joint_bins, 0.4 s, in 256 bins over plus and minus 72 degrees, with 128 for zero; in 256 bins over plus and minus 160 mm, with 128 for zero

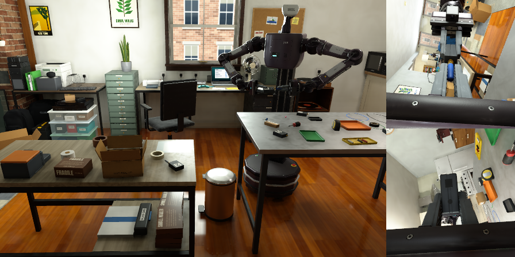R joints 45 55 -87 104 1 33 151, 428 10 306, 13 99 -4, -22 -1 -98, 24. L joints 37 79 -94 124 23 24 146, 378 98 316, 46 -88 -9, -18 0 -98, 10. Torso joints 857. Base. Camera 2336 673 710, -78 -53 -34, -57 82 1

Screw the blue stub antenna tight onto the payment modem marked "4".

128 128 128 128 128 128 128 0 136 127 119 128 130 128 106 0 128 128 128 128
